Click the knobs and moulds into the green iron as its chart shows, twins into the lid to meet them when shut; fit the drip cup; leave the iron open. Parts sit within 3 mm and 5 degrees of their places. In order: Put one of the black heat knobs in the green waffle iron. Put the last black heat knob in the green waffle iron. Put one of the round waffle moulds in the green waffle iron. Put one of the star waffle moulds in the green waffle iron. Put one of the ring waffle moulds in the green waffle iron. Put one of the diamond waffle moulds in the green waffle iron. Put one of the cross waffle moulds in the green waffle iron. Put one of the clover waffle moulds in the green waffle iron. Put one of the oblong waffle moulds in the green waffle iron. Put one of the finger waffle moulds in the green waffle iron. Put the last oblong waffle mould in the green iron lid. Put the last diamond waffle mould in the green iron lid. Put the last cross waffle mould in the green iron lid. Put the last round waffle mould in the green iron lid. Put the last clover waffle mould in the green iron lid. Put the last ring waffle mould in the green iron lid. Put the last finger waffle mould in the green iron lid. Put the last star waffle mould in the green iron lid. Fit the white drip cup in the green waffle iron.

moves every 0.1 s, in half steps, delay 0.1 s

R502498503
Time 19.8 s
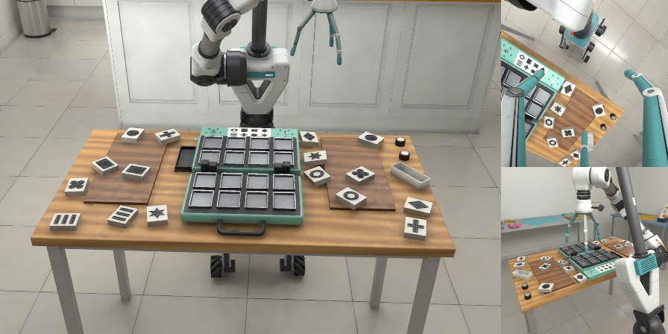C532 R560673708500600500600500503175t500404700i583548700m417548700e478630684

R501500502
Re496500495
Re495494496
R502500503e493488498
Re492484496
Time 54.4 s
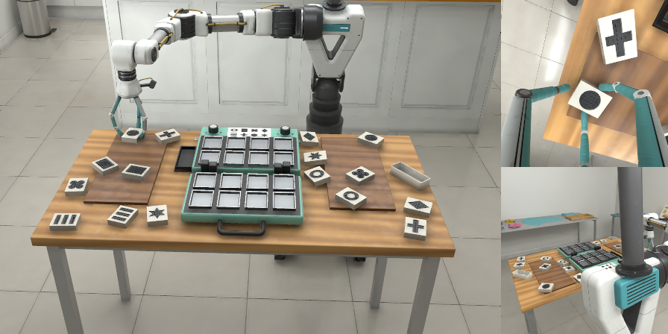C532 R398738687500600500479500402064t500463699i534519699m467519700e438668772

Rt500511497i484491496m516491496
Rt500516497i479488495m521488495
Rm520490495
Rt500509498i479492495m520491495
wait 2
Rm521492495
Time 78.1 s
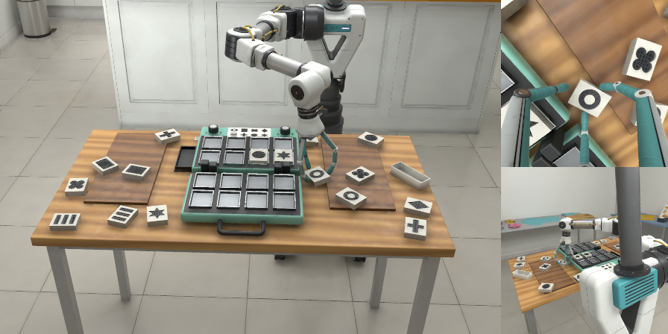C532 R551739623515599500537494407071t500458700i536521699m465521699e493663703

Rt500503500i498499500m502498500
Rt500509500i493496500m504497500
R501500502t500505500i491495500
Rt500505500i496498500m504497500
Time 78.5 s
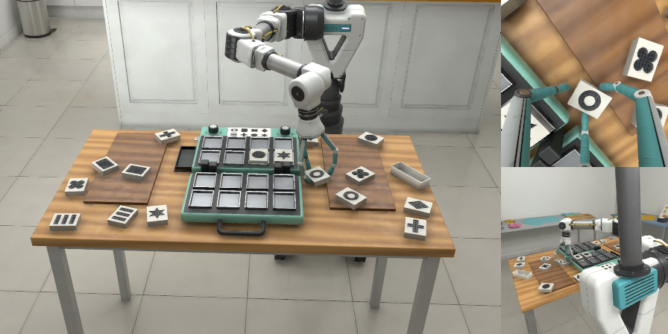C532 R551740623515599500538494407066t500461700i534520699m466520699e493663703

Rt500502499
Rt500508498i491495498m510494498
Rt500513497i483491496m518490496
Rt500514496i478489494m522488494
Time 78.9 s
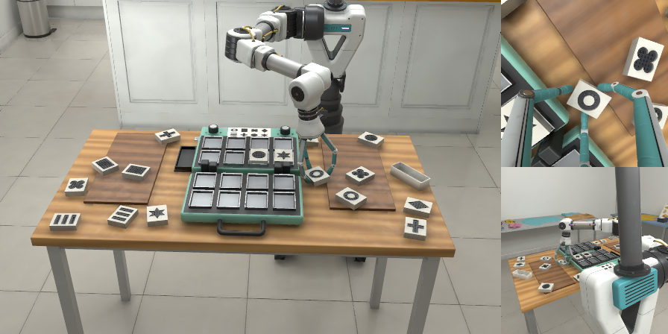C532 R551740623515599500537494407058t500468699i533517699m468518700e493663703

Rt500513497
Ri478490495
Rt500511498
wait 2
R500480503
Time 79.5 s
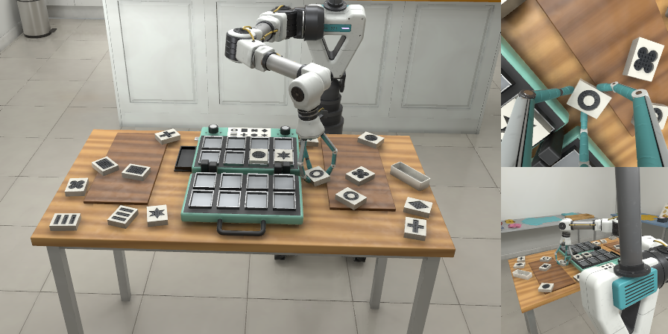C532 R551740623515599500537494407055t500470698i532516699m469517699e493663703

R498458504501502502500
R486426511500506503500
R472406519501510504500i478491495m522491495
R443406531501514504500e461454528
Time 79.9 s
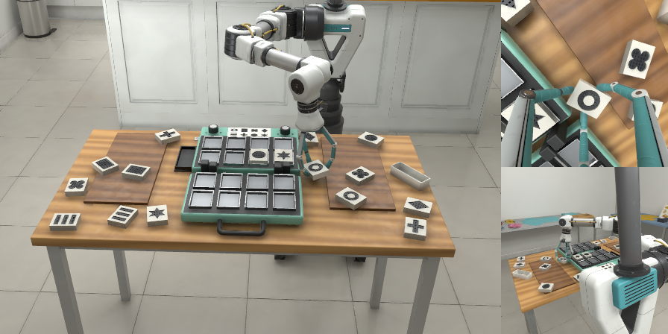C532 R549732624514599500536495407055t500470698i532516699m468517699e492661704

R420422541502516506500e445460537
R400446551502516506500e426474549
R393464557502516506500e420490554
R388480558502516506500e419494559
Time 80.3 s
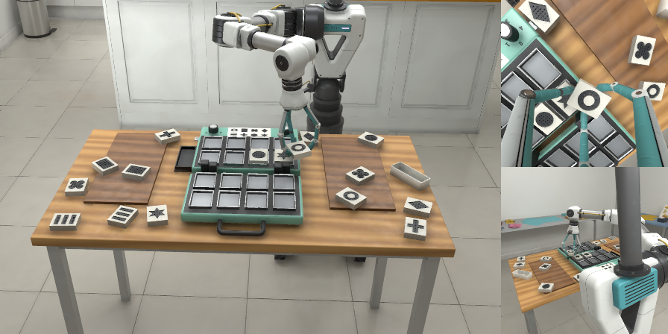C532 R534719631511599500527497404055t500470698i532517699m468517699e482653711

R387488559502516506500
R388494558502516506500
R387496556502516506500
R388496558502516506500e437506566
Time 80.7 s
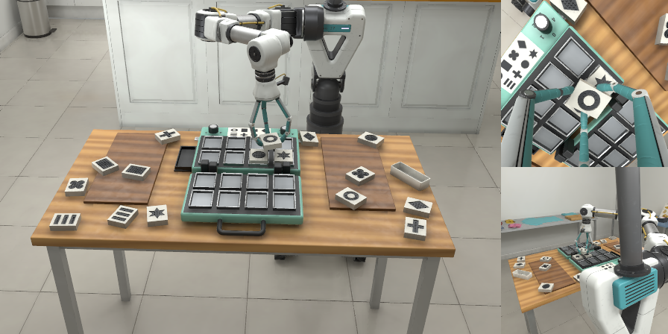C532 R513718641508600499517498401055t500470698i532517699m468517699e467652723

R388496558502516506500
R388496558502516506500i478492495m523491495
R385498558502516506500
R387502556500516507500
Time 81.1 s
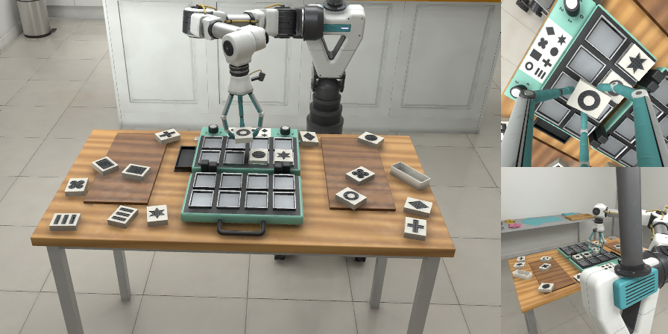C532 R491718651504600500507500400055t500471698i532517699m468517699e455654736

R393506557500514507500
R411512548499512506500e467514556
R432518537501510504500
R463518521
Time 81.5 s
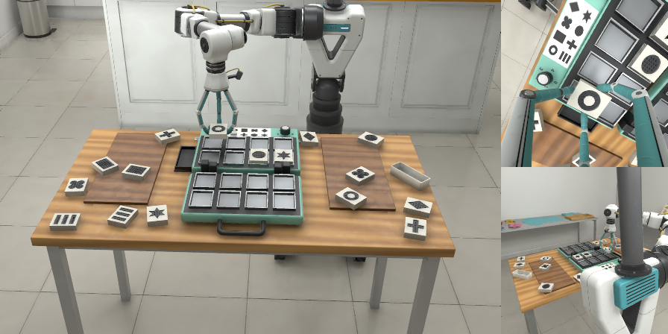C532 R472720661501600499498500400055t500471698i532517699m468518699e447658748

R486516511501504502500i477491495m524491494
R500510503
R503506500
hold
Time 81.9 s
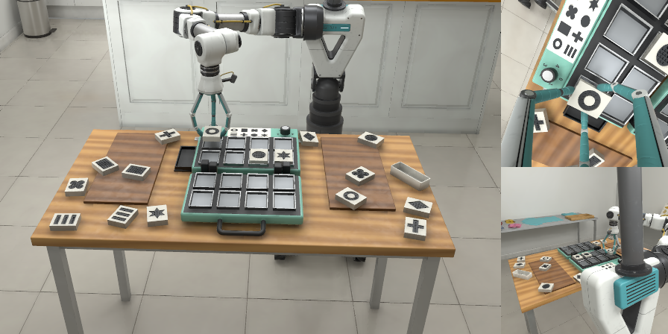C532 R469723662500600500495500400055t500471698i532517699m469518699e445659752

hold
hold
R502496503
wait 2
R501508502497500500500
R501520502494500499500
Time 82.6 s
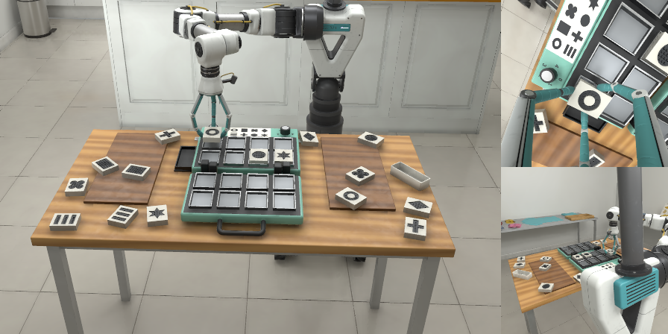C532 R469724662500600500495500400055t500471698i532517699m469518699e445659751

R501524502
R501520502t500510498i476492494m524492494
R502512503
R502506503t500507498i482494496m518494496
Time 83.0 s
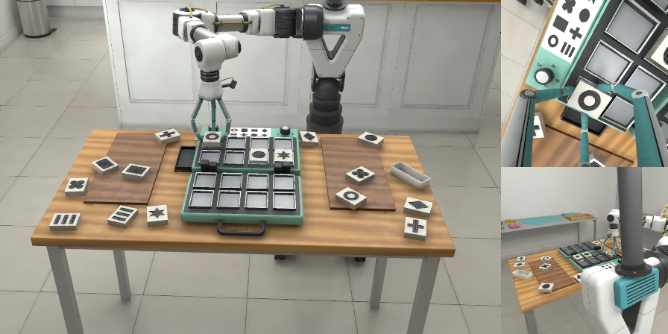C532 R469729662501600498495498400055t500471698i532517699m469519699e444661753

Rt500502499i494498499m506497499
Rt500499500i501500500m499500500
Rt500498500i501500500m499500500
Rt500498500i501501500m498501500
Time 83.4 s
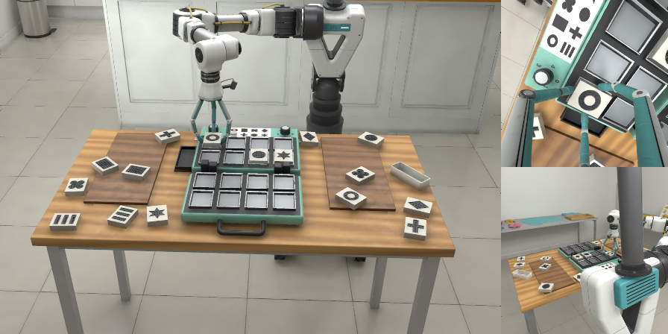C532 R469729662500600498495498400058t500470698i534518699m468519699e444661753

Rt500498500i501501500m498501500
Rt500493501i504503500m495503501
Rt500491501i504504500m496502500
Ri502503500m498501500
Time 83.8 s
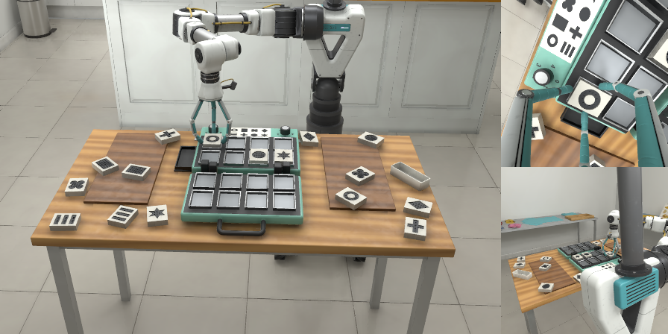C532 R469729662501600498495498400067t500464699i537520699m464521700e444661753

Rt500496501i499500500
Ri498499500
R503486500
R503476500t500501500i498499500m501499500
R503470498t500505499i495497499m506497499
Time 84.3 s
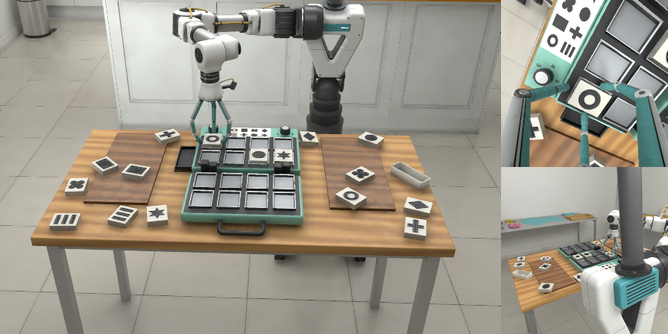C532 R469729662501600498495498400072t500458700i537521699m463522699e444661753

R502474496501500502500t500502500i498499500m502499500
R501482492503500500500t500506500i495497500m505497500
R501490489503500500500
R501496489503500500500t500505500i496498500m504497500
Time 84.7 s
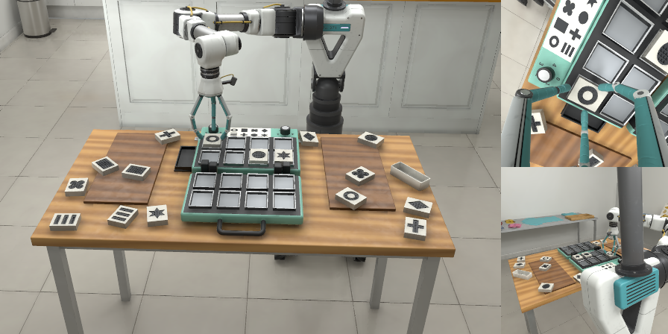C532 R469725661500600499495499400063t500462699i533519699m467519699e445660751

R502502493t500505500i496498500m504498500
R502512496i496498500m504498500
R503520500m502499500
R501528502t500508498i490494498m510494498
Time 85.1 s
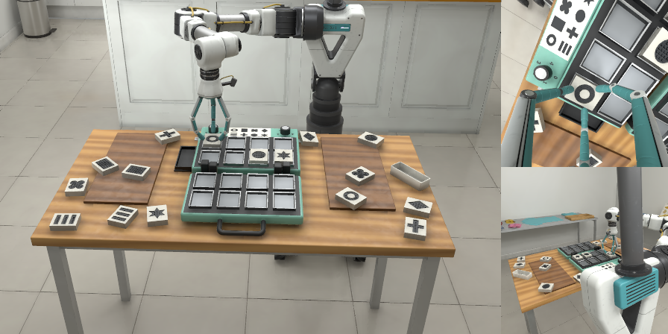C532 R469726659500600500495500400051t500469699i528516699m472516699e446660749

R502534503t500502500i498499500m502499500
R501536502t500508498i491495498m509495498
R501532502t500509499i489493498m511494498
R501512502t500506500i492495499m508496499
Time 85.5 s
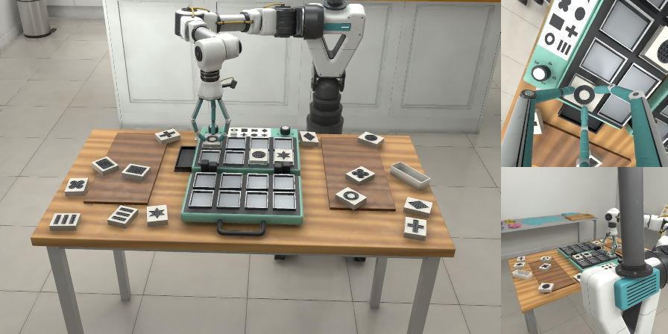C532 R469727659500600499496499400045t500471698i525515698m475514698e446660749

R501490502t500500501i501500501m498501501e500492503
R502484499t500495502i509505503m490506503
Rt500494501m490505502
Rt500496501i505503501
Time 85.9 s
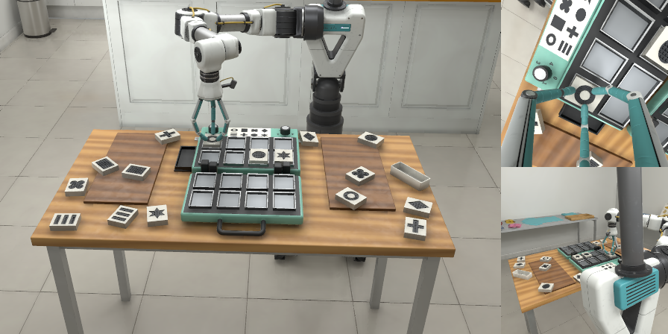C532 R469726659500600501496501400041t500471699i523513699m478513698e447660749

Rm498501500
hold
hold
hold
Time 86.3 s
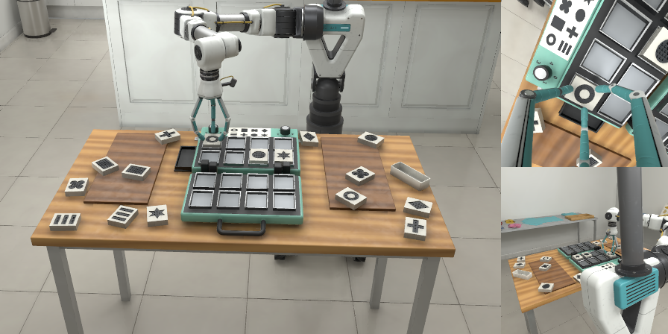C532 R469725659500600500496500400052t500467700i528516700m472516699e446659749

hold
R504496502
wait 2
R507482502500502500500
R516468505500504500500t500498500i503501500m497501500
R539462511500516500500t500497500i503502500m497502500
